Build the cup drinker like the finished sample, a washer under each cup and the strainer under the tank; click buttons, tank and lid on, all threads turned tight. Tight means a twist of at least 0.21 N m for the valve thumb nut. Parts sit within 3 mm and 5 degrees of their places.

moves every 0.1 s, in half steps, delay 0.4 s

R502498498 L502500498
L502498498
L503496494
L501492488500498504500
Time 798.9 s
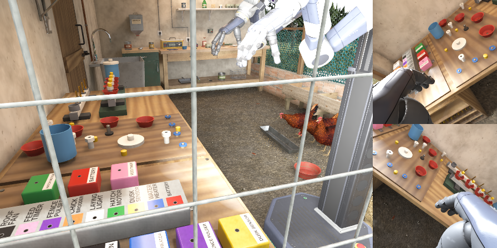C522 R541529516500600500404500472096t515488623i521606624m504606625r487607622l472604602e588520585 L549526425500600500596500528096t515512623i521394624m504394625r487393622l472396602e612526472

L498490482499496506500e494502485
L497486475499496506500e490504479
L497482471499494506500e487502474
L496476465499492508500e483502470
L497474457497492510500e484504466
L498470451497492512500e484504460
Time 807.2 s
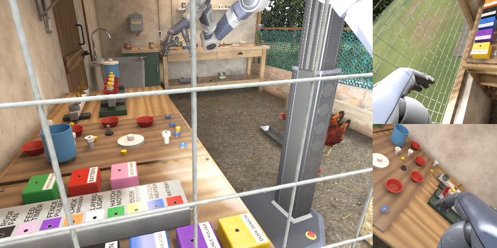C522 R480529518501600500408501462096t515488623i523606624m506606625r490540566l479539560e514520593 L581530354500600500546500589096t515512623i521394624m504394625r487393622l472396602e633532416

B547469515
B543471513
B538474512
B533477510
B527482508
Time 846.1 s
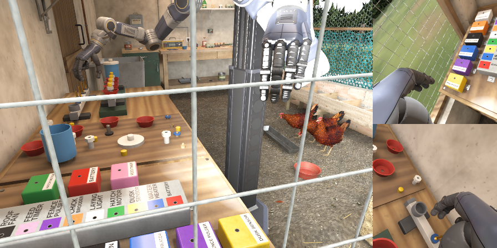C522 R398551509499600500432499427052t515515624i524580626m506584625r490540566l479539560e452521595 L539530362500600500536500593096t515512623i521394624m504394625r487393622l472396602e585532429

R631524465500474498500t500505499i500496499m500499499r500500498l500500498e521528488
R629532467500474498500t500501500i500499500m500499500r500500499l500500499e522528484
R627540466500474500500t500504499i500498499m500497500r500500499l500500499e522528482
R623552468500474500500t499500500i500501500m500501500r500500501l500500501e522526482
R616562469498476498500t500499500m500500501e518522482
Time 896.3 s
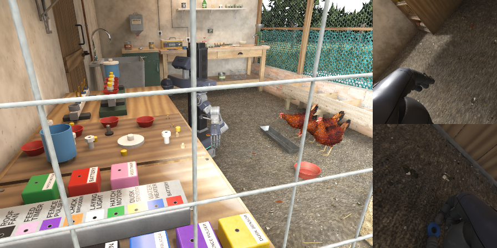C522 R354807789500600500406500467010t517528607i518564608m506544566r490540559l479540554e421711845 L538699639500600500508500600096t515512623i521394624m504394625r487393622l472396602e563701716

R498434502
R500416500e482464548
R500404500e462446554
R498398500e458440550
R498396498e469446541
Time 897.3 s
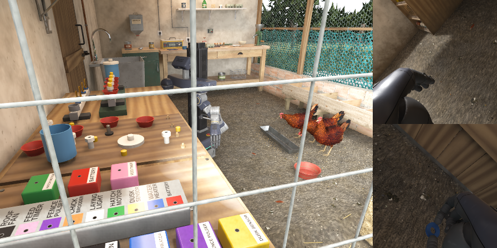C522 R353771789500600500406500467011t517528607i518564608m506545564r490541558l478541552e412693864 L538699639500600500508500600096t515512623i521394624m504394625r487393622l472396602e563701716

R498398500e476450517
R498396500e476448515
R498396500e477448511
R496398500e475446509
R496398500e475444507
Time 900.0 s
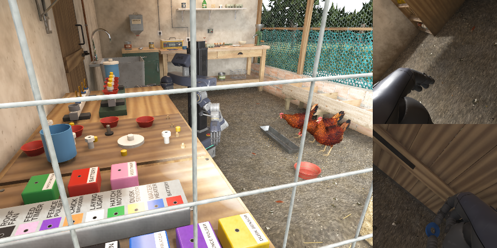C522 R351687789500600500406500467011t517529607i518564608m506545564r490541558l478541552e397649873 L538690639500600500508500600096t515512623i521394624m504394625r487393622l472396602e563692716

R500458502e500460500 L500458502e500460500
R502460502e502460500 L500462500e500460502
R502456500e502458500 L500458500e500458500
R502456500e500458500 L502456500e500458500
R500458500e500458500 L502456502e500458500
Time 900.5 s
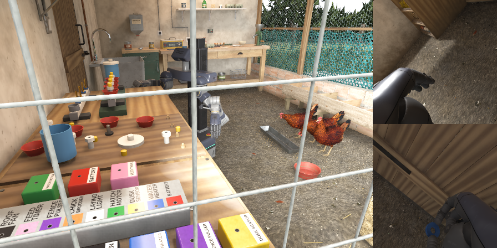C522 R351675789500600500406500467011t517529607i518564608m506545564r490541558l478541552e397637873 L538678639500600500508500600096t515512623i521394624m504394625r487393622l472396602e564680715

R500460502e502460500 L500460502e500460502
R500458502e502458500 L500458500e500460500
R502460500e502460500 L502458500e500460500
R502458500e500458500 L502458502e500458500
R502458500e500458500 L500460502e500460500
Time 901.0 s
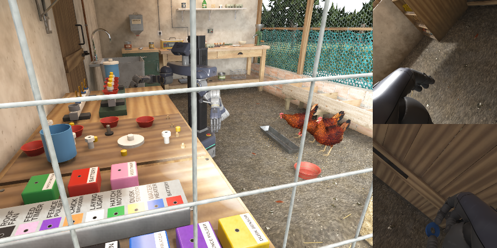C522 R351663789500600500406500467011t517529607i518564608m506545564r490541558l478541552e397626873 L538666639500600500508500600096t515512623i521394624m504394625r487393622l472396602e564668715

R500458502e500460500 L500460500e500460500
R500460502e502462500 L502460500e500460500
R502456502e500460500 L502456502e500458498
R502458500e500460500 L502456502e500460498
R500460500e500460500 L500460500e500460500
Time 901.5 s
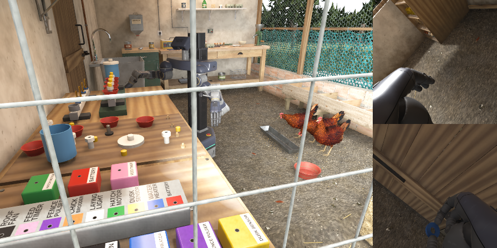C522 R351652789500600500406500467011t517529607i518564608m506545564r490541558l478541552e397614873 L537655639500600500508500600096t515512623i521394624m504394625r487393622l472396602e564657715

R500460500e500460500 L500462500e500460502
R502460502e502460500 L502460502e498460502
R502458502e502458500 L502456502e500460500
R502458500e500460500 L500458500e500460500
R500456500e500458500 L500458500e500458498
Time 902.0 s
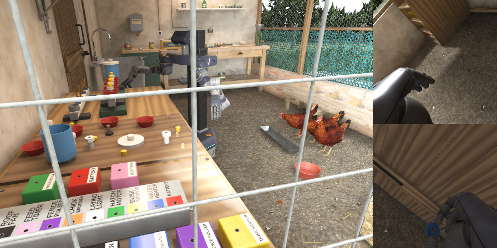C522 R351641789500600500406500467011t517529607i518564608m506545564r490541558l478541552e397603873 L537644639500600500508500600096t515512623i521394624m504394625r487393622l472396602e564646715

R500458500e500460500 L500460500e500460500
R500458502e500460500 L502458502e500460500
R502460502e502460500 L502460502e500460502
R502460502e502458500 L502460502e500460502
R502460500e500460500 L502460500e500460500
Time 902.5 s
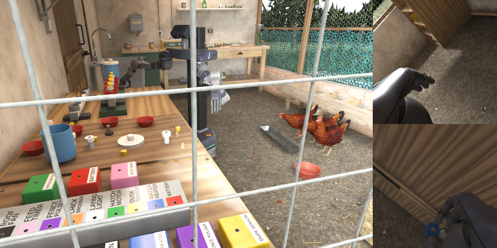C522 R351629788500600500406500467011t517529607i518564608m506545564r490541558l478541552e397592873 L537632639500600500508500600096t515512623i521394624m504394625r487393622l472396602e564635715

R500458500e500460500 L502458500e500460500
R500456500e500458500 L500456500e500458500
R502456502e502458500 L500456502e500458500
R502458502e502460500 L502458502e500460500
R502458502e500460500 L502458502e500460500
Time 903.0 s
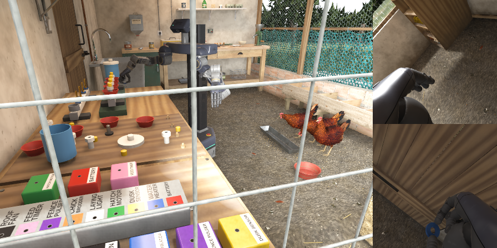C522 R351617788500600500406500467011t517529607i518564608m506545564r490541558l478541552e397581873 L538620639500600500508500600096t515512623i521394624m504394625r487393622l472396602e564623715

R502458500e500458500 L500458500e500460500
R500460500e500458500 L500458500e500458500
R500460502e500460500 L502460502e500460502
R502462502e502462500 L502464502e500462504
R502468502e502464500 L502468502e497466506
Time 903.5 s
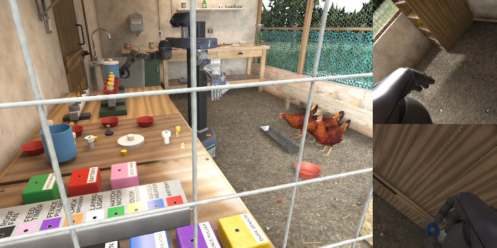C522 R351606789500600500406500467011t517529607i518564608m506545564r490541558l478541552e397569873 L537610639500600500508500600096t515512623i521394624m504394625r487393622l472396602e563612715

R502474500e502470500 L502474500e495472506
R502480500e502480500 L502480500e498480502
R502488502e500488500 L502488502e500488500
R502494502
L500496502
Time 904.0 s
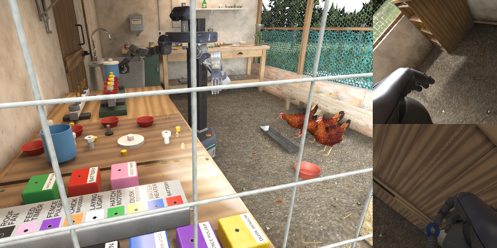C522 R351597789500600500406500467011t517529607i518564608m506545564r490541558l478541552e397559873 L538600639500600500508500600096t515512623i521394624m504394625r487393622l472396602e563602716

hold
hold
hold
R500496502
R500490502e500492500 L502492502e500492500
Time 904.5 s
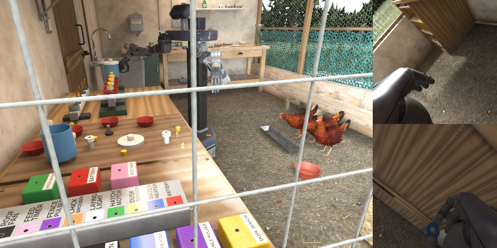C522 R351596789500600500406500467011t517529607i518564608m506545564r490541558l478541552e397558873 L537599639500600500508500600096t515512623i521394624m504394625r487393622l472396602e563601716

R502482500e500484500 L502482502e500482500
R502474500e500474500 L502472500e500474500
R502468502e500468500 L502466500e500466500
R500460502e500460500 L502460502e500460500
R502452502e500456500 L502452502e502456496
R502446500e498454500 L502448500e503454492
R502452500e498458500 L500454500e502456496
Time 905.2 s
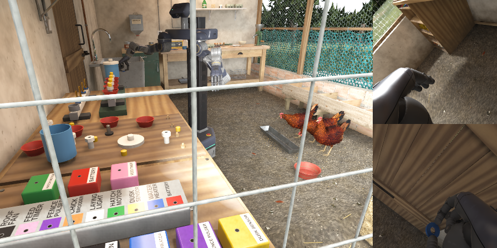C522 R351591788500600500406500467011t517529607i518564608m506545564r490541558l478541552e397552873 L538594639500600500508500600096t515512623i521394624m504394625r487393622l472396602e563595716

R500456500e500458500 L500456502e502458498
R500460502e502460500 L502460502e500460500
R502460502t501503499r500501500e502460500 L502460502e498460500
R502458502e502460500 L502458502e500460500
R502460502e500460500 L502458500e500460500
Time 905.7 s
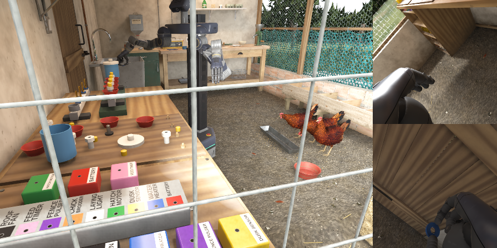C522 R351579788500600500406500467011t517529607i518564608m506545564r490541558l478541552e397540873 L537582639500600500508500600096t515512623i521394624m504394625r487393622l472396602e564583715

R502458502e500460500 L500458500e500460500
R502458500e500460500 L500460502e500460500
R502458500e500460500 L502458502e500460500
R502460502e500460500 L502458502e500460500
R500460502e502460500 L502460502e500460502
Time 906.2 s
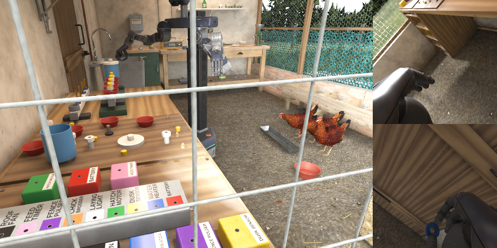C522 R351568789500600500406500467011t518528607i518563608m506545564r490542558l478541552e397529873 L538571639500600500508500600096t515512623i521394624m504394625r487393622l472396602e564572715

R500458502e500458500 L502460502e500460502
R502456502e500458500 L502456500e500458498
R502458502e500460500 L502458500e500460500
R502460500e500460500 L502460502e500460500
R502460500e500460500 L502460502e500460500
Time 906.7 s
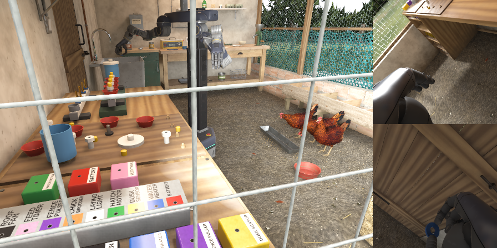C522 R351555789500600500406500467011t518528607i518563608m506545564r490542558l478541552e397518873 L538558639500600500508500600096t515512623i521394624m504394625r487393622l472396602e564561715

R502458502e500460500 L502458502e500460500
R502460502e502460500 L502460502e500460500
R502460502e500460500 L500460502e500460500
R502460502e500460500 L500460502e500460500
R500458502e500460500 L502460500e500460500
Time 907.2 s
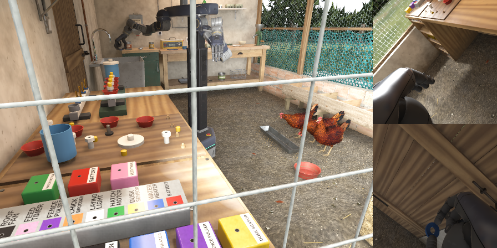C522 R351544788500600500406500467011t518528607i518563608m506545564r490542558l478541552e397507873 L538547639500600500508500600096t515512623i521394624m504394625r487393622l472396602e564549715

R500458502e500460500 L502460500e500460500
R502460500e500462500 L502460502e498462502
R502466502e502464500 L502466502e497464506
R502474502e502470500 L502474502e497470508
R502484502e502480500 L502482502e498480504
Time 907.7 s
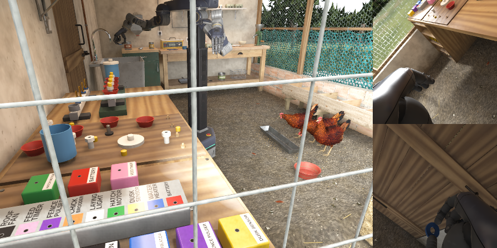C522 R351533789500600500406500467011t518528607i518563608m506545564r490542558l478541552e397496873 L537536639500600500508500600096t515512623i521394624m504394625r487393622l472396602e564538715

R502492502
hold
hold
hold
hold
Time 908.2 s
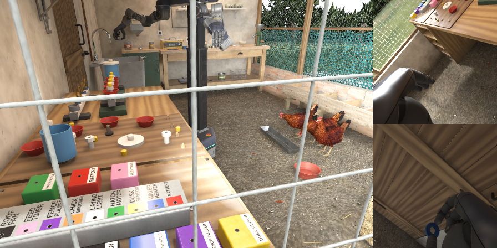C522 R351527789500600500406500467011t518528607i518563608m506545564r490542558l478541552e397489873 L538530639500600500508500600096t515512623i521394624m504394625r487393622l472396602e563532716

B501502500
B504507500
B508514500
B512520500
B516526500
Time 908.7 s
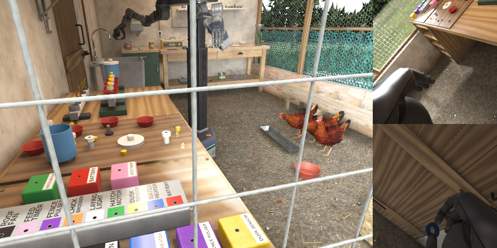C522 R351527789500600500406500467011t518528607i518563608m506545564r490542558l478541552e397489873 L538530639500600500508500600096t515512623i521394624m504394625r487393622l472396602e563532716

B519532499
R502498496 B521537499
B524542500
B528546501
B530549500
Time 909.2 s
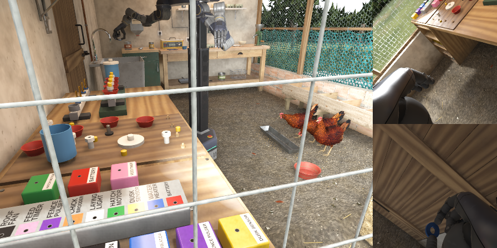C522 R355527776500600500406500467011t518528607i518563608m506545564r490542558l478541552e401489859 L541530626500600500508500600096t515512623i521394624m504394625r487393622l472396602e566532703

B532552499
B533555499
B534558499
B534560499
B535561499
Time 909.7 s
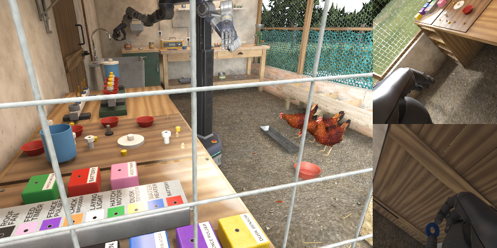C522 R362528746501600500406501467011t518528607i518563608m506545564r490542558l478541552e409489830 L547530596501600500508500600096t515512623i521394624m504394625r487393622l472396602e574532673

B535561500
B536561500
B536560499
B535559499
B533557499
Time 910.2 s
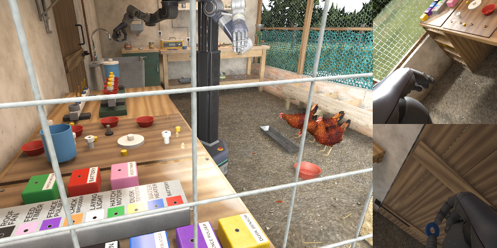C522 R374527706500600500405500467011t518528607i518563608m506545564r490542558l478541552e419489794 L560530556500600500508500600096t515512623i521394624m504394625r487393622l472396602e584532637

B532555500
B530551500
B528547500
Rt499503498 B525543499
B523539499
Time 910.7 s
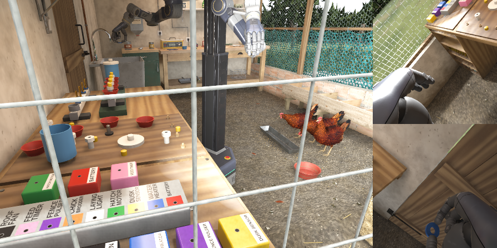C522 R383527674500600500405500468011t518528607i518563608m506545564r490542558l478541552e429489758 L568530523500600500508500600096t515512623i521394624m504394625r487393622l472396602e594532600

B520533499
B517528500
B513522500
B509517500
B506510500
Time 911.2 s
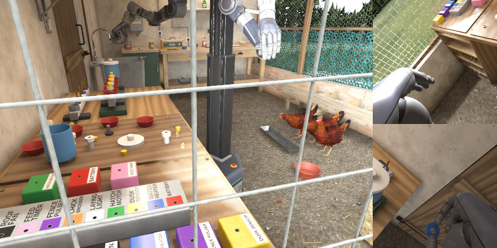C522 R390527647500600500405500468011t517528607i518564608m506545564r490542558l478541552e436489733 L575531495500600501509499600096t515512623i521394624m504394625r487393622l472396602e600532575

B503505500
B504504500
B511509500
B520516499
B528523499
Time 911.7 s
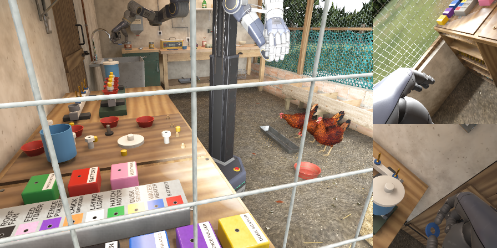C522 R392527639500600500405500468011t517528607i518564608m506545564r490542558l478541552e439489724 L577530488500600500509500600096t515512623i521394624m504394625r487393622l472396602e603532566

B535530499
B541535499
B545538499
B548540499
B550541499
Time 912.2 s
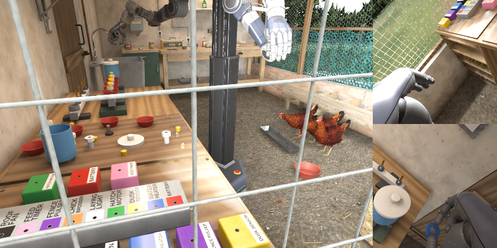C522 R390527622500600500405500468011t517528607i518564608m506545564r490542558l478541552e437489708 L575530470500600500509500600096t515512623i521394624m504394625r487393622l472396602e601532550

B550541499
B549540499
B546539499
B542535499
B536530499
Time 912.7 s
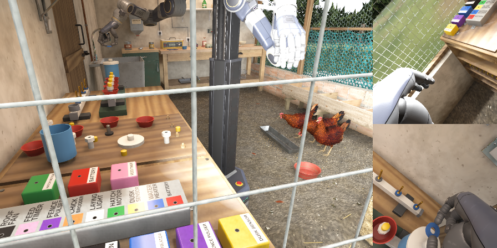C522 R387527587500600500405500469011t517528607i518564608m506545564r490542558l478541552e434489674 L571530435500600500509500600096t515512623i521394624m504394625r487393622l472396602e598532515

B529524499
B521518499
B514511500
hold
hold
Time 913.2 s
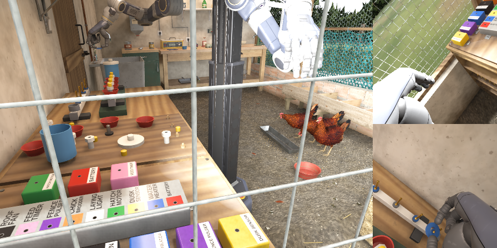C522 R385527561500600500405500469011t517528607i518564608m506545564r490542558l478541552e433489647 L568531408500600501510499600096t515512623i521394624m504394625r487393622l472396602e595532487

hold
hold
hold
hold
hold
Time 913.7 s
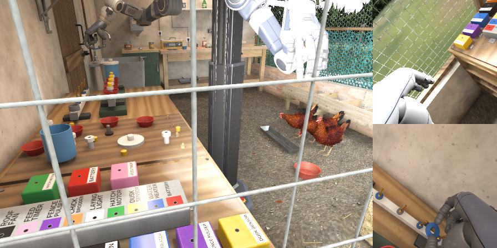C522 R384527560500600500405500469011t517528607i518564608m506545564r490542558l478541552e432489643 L568530406500600500510500600096t515512623i521394624m504394625r487393622l472396602e594532483

hold
hold
R489506493
R472514477500498500500
R458522461500496500500
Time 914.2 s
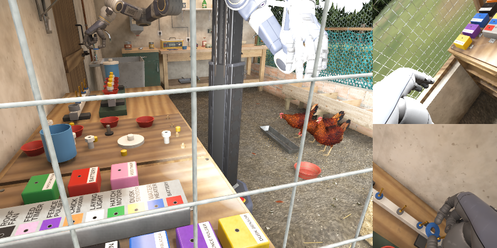C522 R384527559500600500405500469011t517528607i518564608m506545564r490542558l478541552e432489642 L567530405500600500510500600096t515512623i521394624m504394625r487393622l472396602e594532482

R449530452500494500500e458510459
R445542451500494500500e459514453 L500500500
R445552453500494502500e465522454
R454564460498494502500e476530461
R465576468498494502500e486536466
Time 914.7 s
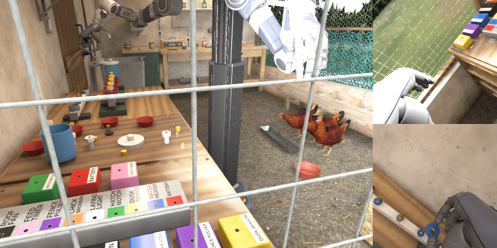C522 R376532551501600500406501466011t517528607i518564608m506545564r490542558l478541552e424491635 L567530406500600500510500600096t515512623i521394624m504394625r487393622l472396602e594532483

R478582479500494502500
R487580488
R496566498498496502500
R500552502
R502540504e505516494
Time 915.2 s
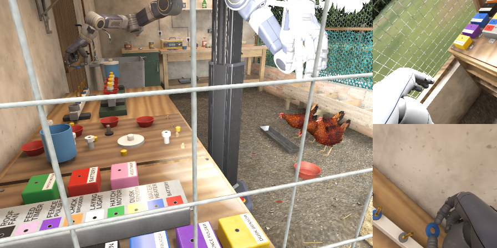C522 R364553540500600501408501461011t517528607i518564608m506545564r490542558l478541552e418499625 L567530406500600500510500600096t515512623i521394624m504394625r487393622l472396602e594532483

R502530502500500500500
R502516500
hold
hold
hold
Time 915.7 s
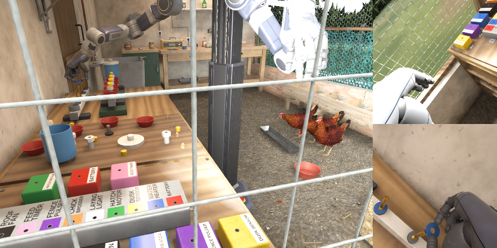C522 R363565540500600500409500459011t517528607i518564608m506545564r490542558l478541552e420506623 L567530406500600500510500600096t515512623i521394624m504394625r487393622l472396602e594532483

hold
hold
R502498502
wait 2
R500508502
R500516500
R502518498
R502516500
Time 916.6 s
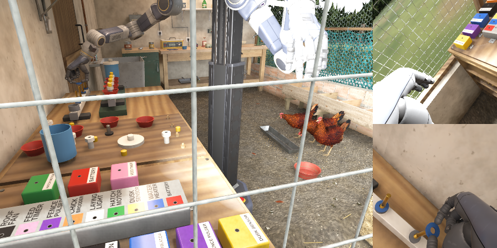C522 R363566540500600500409500459011t517528607i518564608m506545564r490542558l478541552e420506623 L567530406500600500510500600096t515512623i521394624m504394625r487393622l472396602e594532483

R500520502
R500526502
R502534502
R502542502e505516493
R502542502
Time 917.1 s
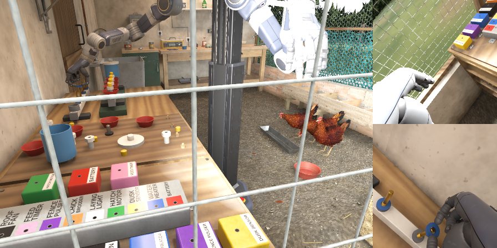C522 R363571540500600500409500459011t517528607i518564608m506545564r490542558l478541552e421509622 L567530406500600500510500600096t515512623i521394624m504394625r487393622l472396602e594532483

R502536500
R502522500
hold
hold
hold
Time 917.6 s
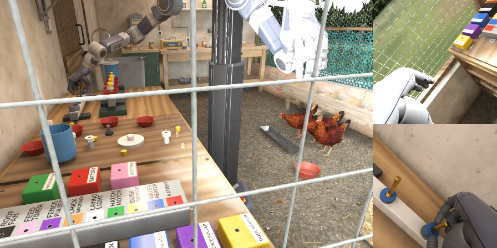C522 R363581540500600500409500459010t517529607i518564608m506545564r490542558l478541552e423514620 L567530406500600500510500600096t515512623i521394624m504394625r487393622l472396602e594532483

R502496502t500501499i500498499
Rt500499500i500499500
R502494502t500498500i500501500
R500490502t500497500i500503500
R500476502t500496500i500505500
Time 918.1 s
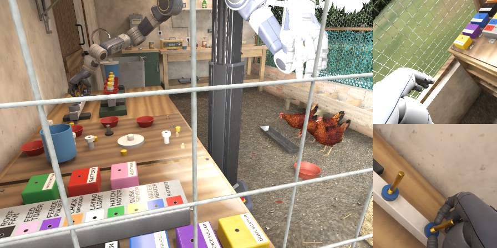C522 R363582540500600500409500459010t517529607i518564608m506545564r490542558l478541552e423514620 L567530406500600500510500600096t515512623i521394624m504394625r487393622l472396602e594532483

R502458502t499495500i499507500m500499504r500499502l500499502
R502438502m500500506r500498504l500499504e487468511
R502426500i499503499m500500506r501497504l500499503e483460510
R502436500m500500505r500498503
R502454500m500499504r500500502l501500502
